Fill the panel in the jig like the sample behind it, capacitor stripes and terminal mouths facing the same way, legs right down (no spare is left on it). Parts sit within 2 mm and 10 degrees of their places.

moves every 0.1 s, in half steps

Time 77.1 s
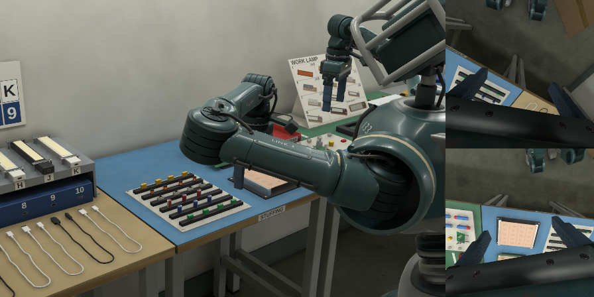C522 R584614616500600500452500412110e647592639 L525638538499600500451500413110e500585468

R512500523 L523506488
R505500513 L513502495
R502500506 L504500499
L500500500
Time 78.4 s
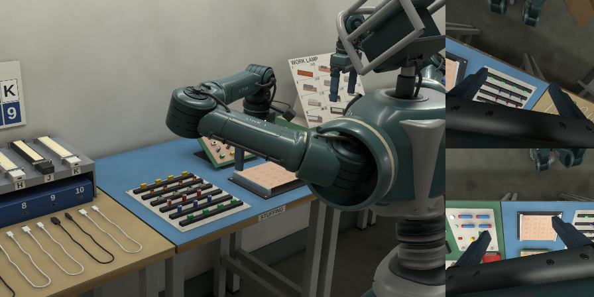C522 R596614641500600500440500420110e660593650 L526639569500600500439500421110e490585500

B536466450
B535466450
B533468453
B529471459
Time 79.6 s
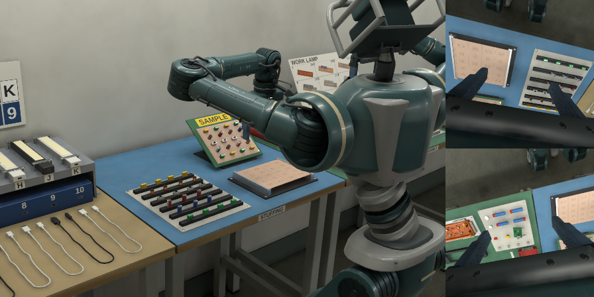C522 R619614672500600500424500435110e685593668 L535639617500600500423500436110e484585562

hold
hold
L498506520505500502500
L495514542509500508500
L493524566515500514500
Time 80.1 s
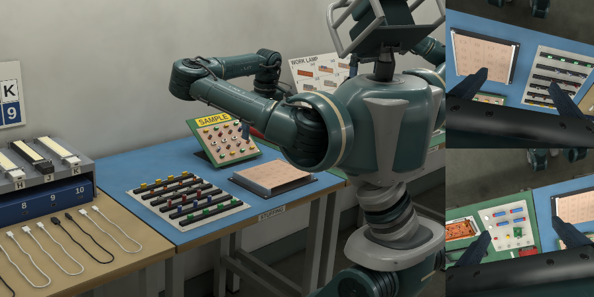C522 R619614672500600500424500435110e685593668 L534640621497600503423500436110e485585564

L491530585521498518500
L489530597524498519500
L489530597525500519500
L489530597525500519500
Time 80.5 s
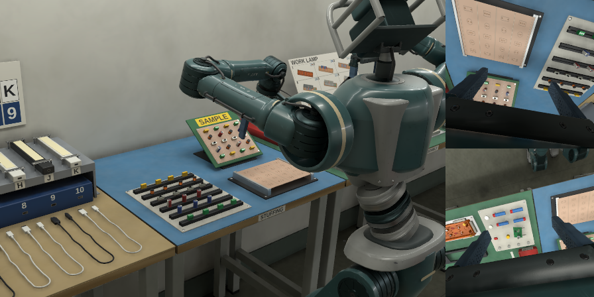C522 R619614672500600500424500435110e685593668 L532647641483597519424500435110e491587575

L489530597525500519500
L491530596525500519500
L491530596524500519500
L489528597525498519500
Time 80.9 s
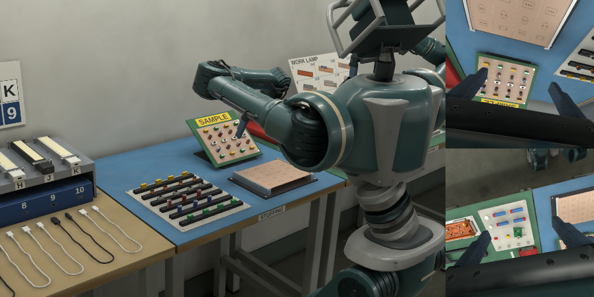C522 R619614672500600500424500435110e685593668 L529654663470588536424500435110e499591586

L490526594525500519500
L491522579520500516500
L494518561517500513500
L495510542513500508500
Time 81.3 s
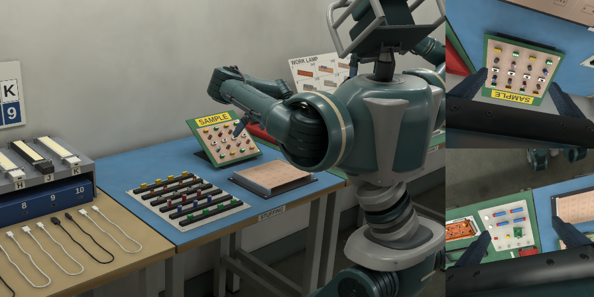C522 R619614672500600500424500435110e685593668 L527659680459578548424501435110e508596595

L498506524508500506500
L499504511
hold
hold
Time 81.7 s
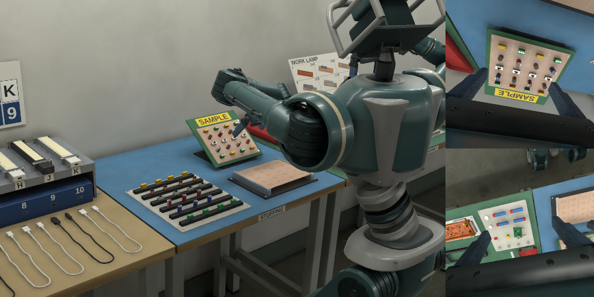C522 R619614672500600500424500435110e685593668 L527660683457575551424501435110e510598596

hold
hold
L487498486494500494460
L472500467488500489460
L451500449482500485460
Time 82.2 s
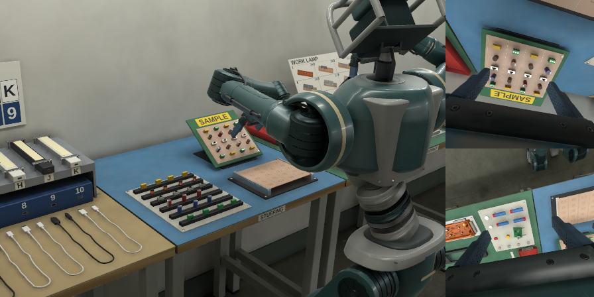C522 R619614672500600500424500435110e685593668 L524660680460579548424501435098e506597593

L434502436477500483460
L424506433476500481460
L423510436476500479460
L420514441476502479460
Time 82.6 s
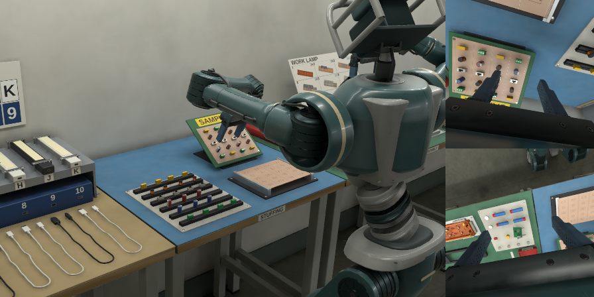C522 R619614672500600500424500435110e685593668 L508661666473590533424501435062e493596581

L419518443474500479464
L418522446475500481500
L419528450476500481500
L424542452476500481500
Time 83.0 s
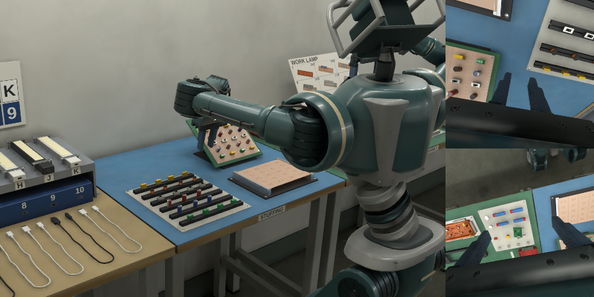C522 R619614672500600500424500435110e685593668 L490666653488598516424501435026e487600572

L431550458476500481500
L450554471480500484500
L471552483485502488500
L486540490
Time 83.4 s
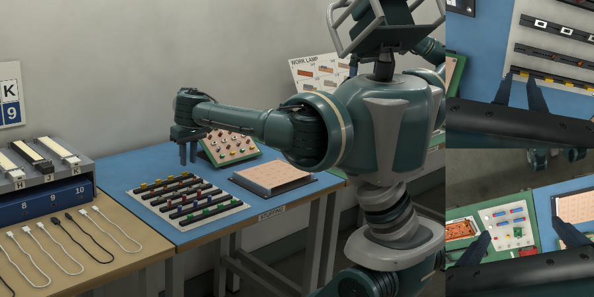C522 R619614672500600500424500435110e685593668 L479677646501600501424501435026e487608573

L495526498497500499500
L500514500
hold
hold
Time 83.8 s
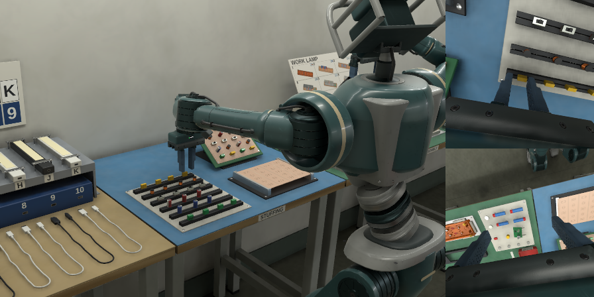C522 R619614672500600500424500435110e685593668 L478681646502600500424501435026e488610574

hold
hold
L494500500501500502500
L489500499501498504500
L493508498
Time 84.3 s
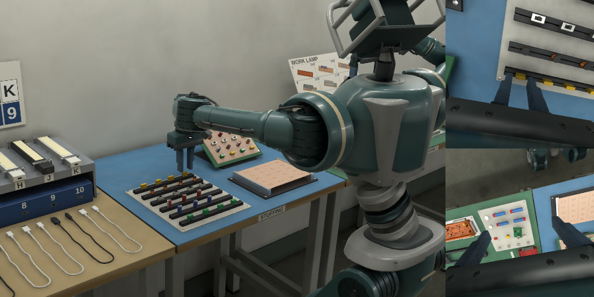C522 R619614672500600500424500435110e685593668 L477681646500600500424500435026e488610573

L497518499
L500520500
L500516500500502500497
L500512500
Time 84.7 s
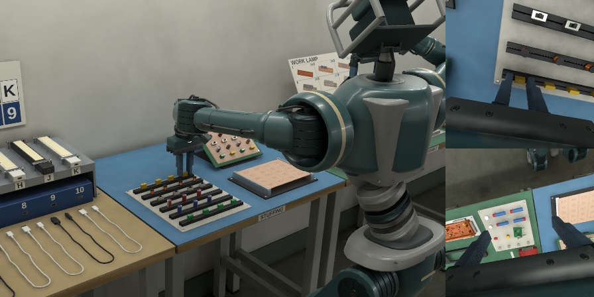C522 R619614672500600500424500435110e685593668 L477685646500600500424500435023e488612574

L500506500500500500497
L501502502500498500497
L500502500500500500497
L502500499500500500497
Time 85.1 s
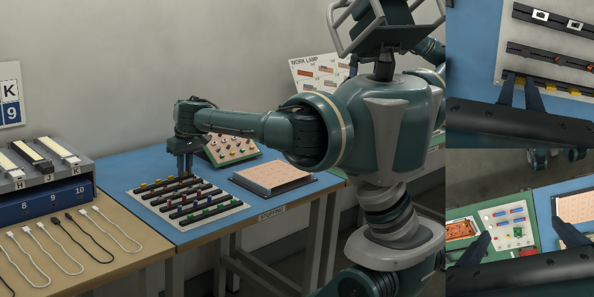C522 R619614672500600500424500435110e685593668 L477686646500600500424500435018e488612574

L500500500500500500497
L500500500500500500497
hold
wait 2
L500490500
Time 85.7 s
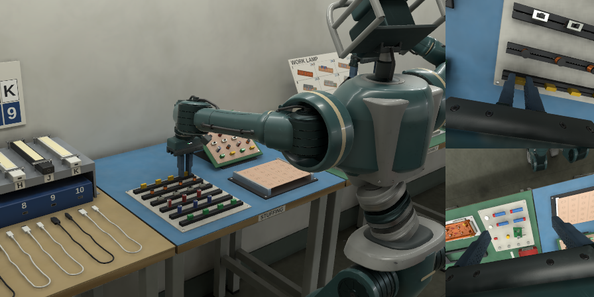C522 R619614672500600500424500435110e685593668 L477686646500600500424500435017e488612574

L500478500
L506462500
L515450501
L537458504
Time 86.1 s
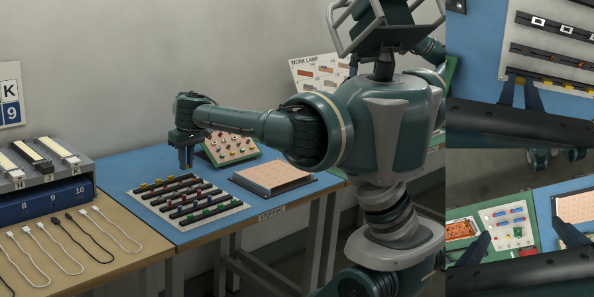C522 R619614672500600500424500435110e685593668 L478678646500600500424500435017e487608573

L561474506e501478502
L581488508e503484509
L594494510e510490516
L599500510499500498500e515496520
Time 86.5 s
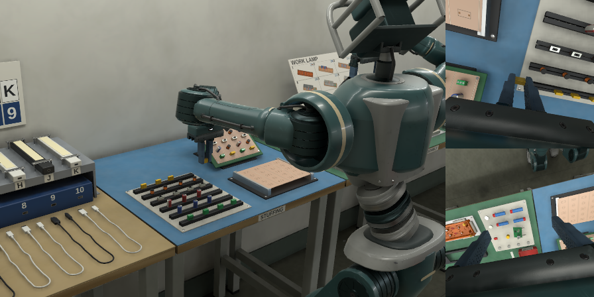C522 R619614672500600500424500435110e685593668 L495674648500600500424500435017e488605575

L599500510e517496526
L598502509e520498527
L596504509e525498529
L581508508
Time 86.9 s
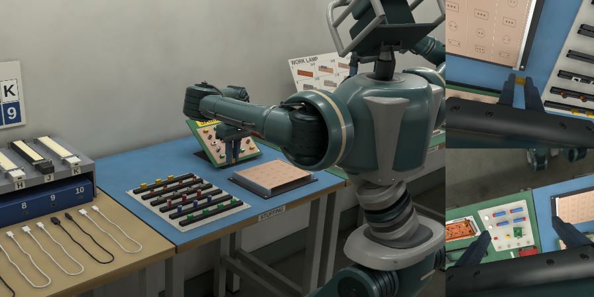C522 R619614672500600500424500435110e685593668 L517675650501600500424500435017e493604581

L564508508
L539508503
L520508502
L507504502
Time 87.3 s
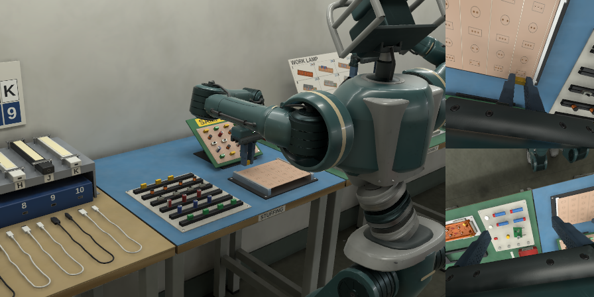C522 R619614672500600500424500435110e685593668 L527677651501600500424501435017e496605585

hold
L500500500
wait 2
L499504498
L497506499
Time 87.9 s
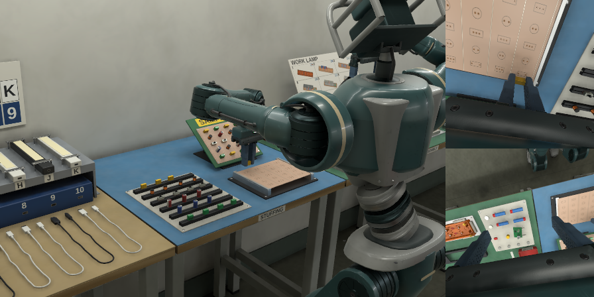C522 R619614672500600500424500435110e685593668 L527677651501600500424501435017e496605585

L496510499
L496514499
L497512497
L497508499
